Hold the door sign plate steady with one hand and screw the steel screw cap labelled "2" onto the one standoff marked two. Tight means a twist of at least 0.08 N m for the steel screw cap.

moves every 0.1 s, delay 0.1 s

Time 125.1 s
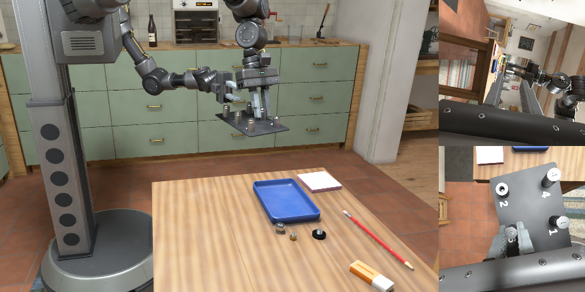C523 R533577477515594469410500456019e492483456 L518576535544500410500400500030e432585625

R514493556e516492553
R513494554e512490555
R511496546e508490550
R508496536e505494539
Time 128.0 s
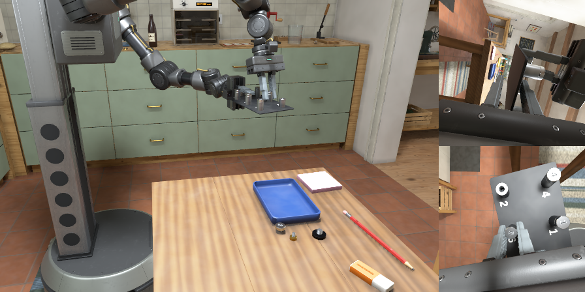C523 R541574510515594469410499456019e501479489 L528576516545500411500400500030e444576611

hold
hold
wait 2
R499500500500500500521
hold
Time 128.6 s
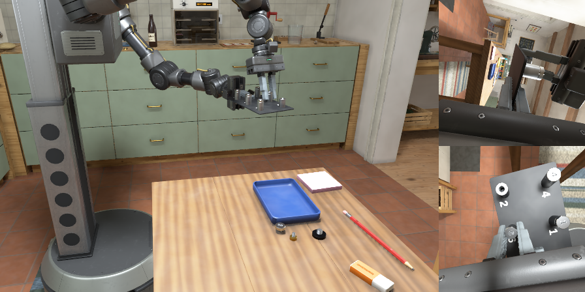C523 R541574510515594469410499456019e501479489 L528576516545500411500400500003e444576611

hold
hold
R499500501
hold
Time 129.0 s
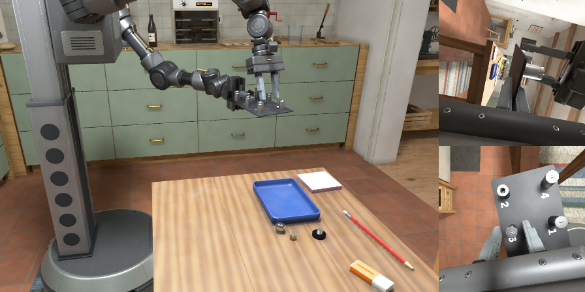C523 R541574510515594469410500456040e501479489 L528577516545501411500400499003e444576611

R499494501
R498482503
R497472500500501500494e492475500
R495466492e488467496
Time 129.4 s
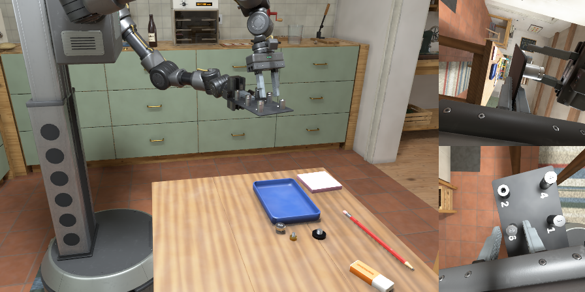C523 R541571510515594469410499456040e500477489 L528576516545501411500400499003e444576611

R495472476500503500500e487472482
R495485459500504500500
R495496446500505500500
R496499443501505500500
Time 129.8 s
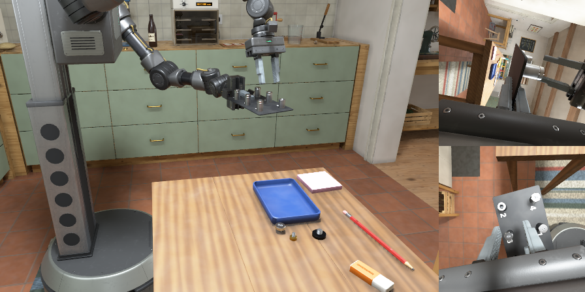C523 R540559502514594469409500459040e496467482 L528576516545501411500400499003e444576611

R496499444501505500500
R495499445500505500500e484498460
R494501446500505500500e485503462
R495504446500505500500
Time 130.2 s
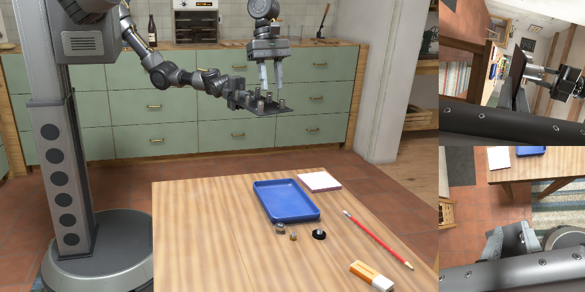C523 R538559478512594469406500465034e490467464 L528576515545501411500400499003e444576611

R495508445500505500500
R496510446500505500500
R496512447501505500500
R495514447500505500500
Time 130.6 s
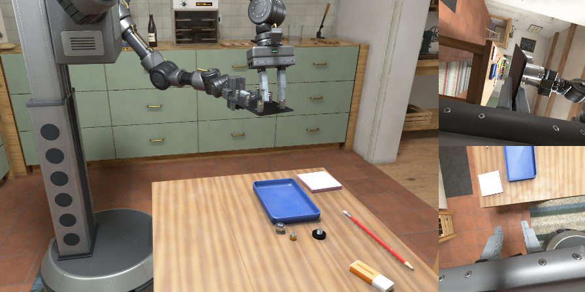C523 R537562456509595469404500472034e484471449 L528576515545501411500400499003e444576611

R495517448500505500500
R495520448500505500500e487523474
R496521449500505500500e488526476
R496521449500505500500e488525479
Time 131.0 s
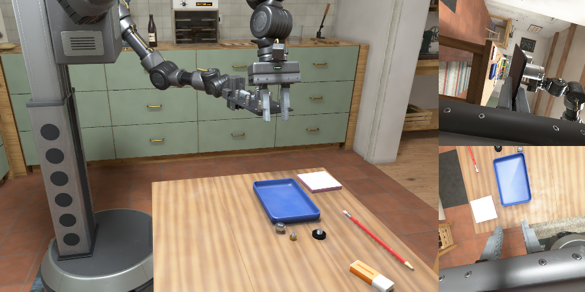C523 R535568434506595469402500479034e479479437 L528576516545501411500400499003e444576611

R496521449500505499500e490522483
R496521450500505499500e490523485
R495520449500505500500e494522490
R495521449501504500500e498523494
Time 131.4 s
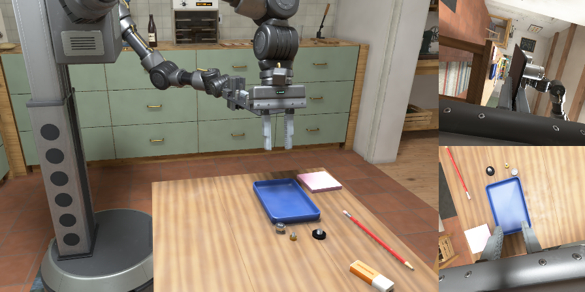C523 R534577413504595469401500486034e475489430 L528576516545501411500400499003e444576611

R496521450500504499500e502525498
R496520452500504499500e505524503
R497517459500504499500e511523509 Le500500500
R498513468500503500500e514523515
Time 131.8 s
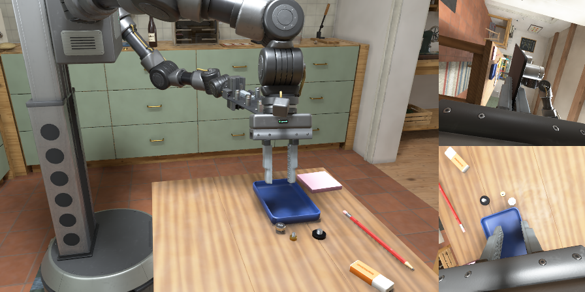C523 R532585392502595470400500492034e476500429 L528576516545501411500400499003e444575611

R499509480500502500500e513519513
R501503492e506507507
R500501498e502501502
Re500498500
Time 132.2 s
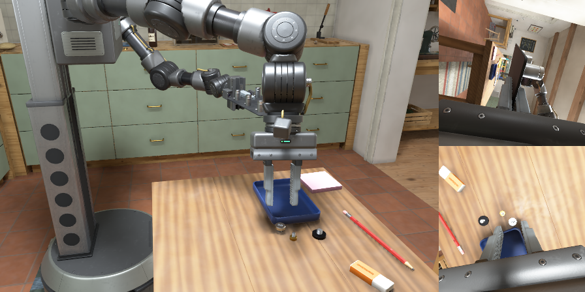C523 R532589383501596471400499496034e480507434 L528576516545501411500400499003e444576611

hold
R500503501
R500511500
R500519499
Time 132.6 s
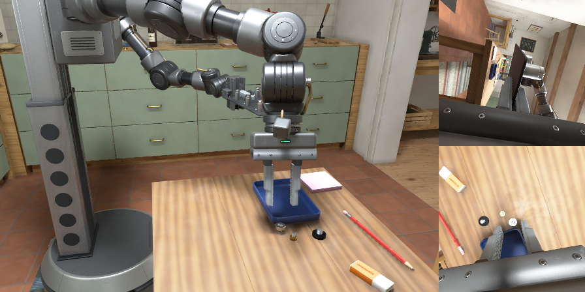C523 R531589383501596471400500495034e480508434 L528576516545501411500400499003e444576611

R499523497499500499500
R500522497
R499519496
R500515497
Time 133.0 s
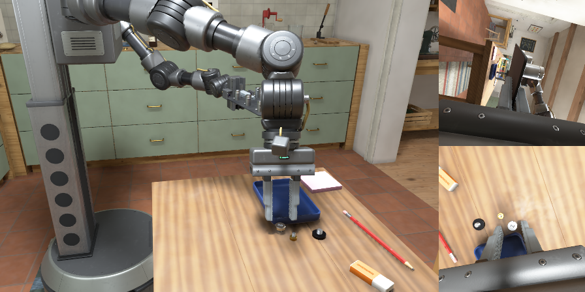C523 R531597382502595470400500496034e481514436 L528576516545501411500400499003e444576611

R500509498
hold
hold
R500500500500500500466
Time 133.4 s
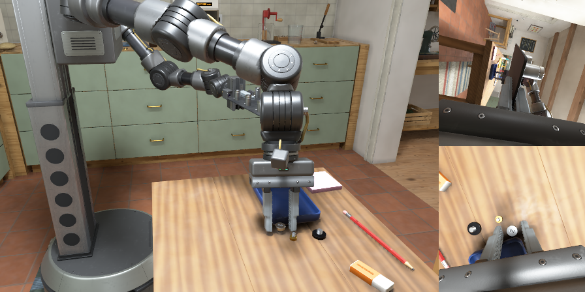C523 R532602381502595470400500495034e483519439 L528576516545501411500400499003e444576611

hold
R500500501
hold
hold
